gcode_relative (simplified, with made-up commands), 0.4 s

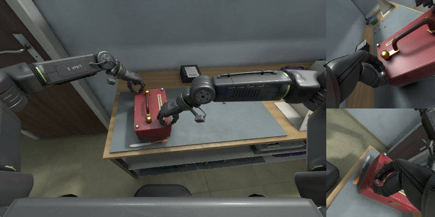R 383 -20 887, -1 1 -100, 4 100 1, 22, tips 13 22 104, 20 56 105, 5 57 105, -8 34 55, -18 33 49. L 572 132 887, -3 -3 -100, -35 94 -2, 22, tips 13 -22 105, 20 -57 106, 5 -56 105, -8 -33 55, -18 -33 50. Base. Head 0 52. Camera 129 0 1307, 61 0 -79, 0 -100 0

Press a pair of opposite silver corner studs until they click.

T1 G91 G1 X-0.9 Y-0.8 Z35.4 A0.0 B0.0 C0.0 S22.1
T2 G91 G1 X0.3 Y-0.7 Z35.1
